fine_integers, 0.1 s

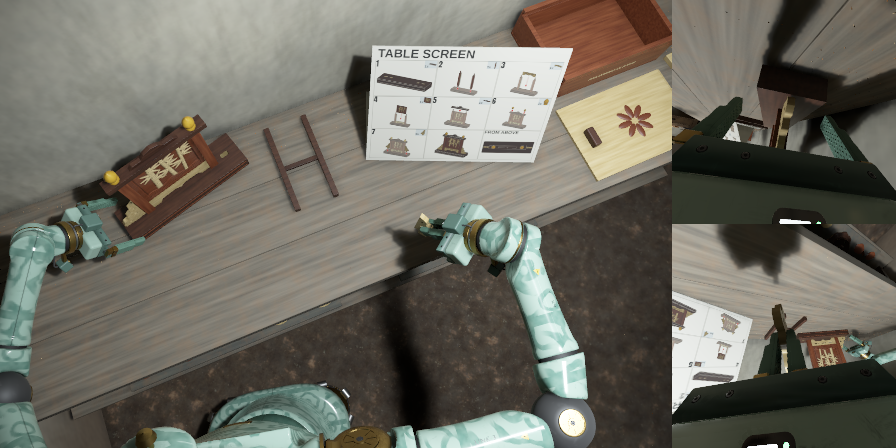R 475 -458 190, 42 49 -76, -75 66 1, 9. L 637 206 61, 34 -62 -71, 88 48 0, 110. Base. Camera 240 -228 1212, 26 -4 -96, -17 -99 0
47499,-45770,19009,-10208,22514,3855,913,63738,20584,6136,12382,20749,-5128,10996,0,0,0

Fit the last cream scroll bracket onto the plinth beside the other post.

47490,-45778,19015,-10208,22513,3857,0,63864,20459,5481,12388,20747,-5128,10996,-3,-9,1
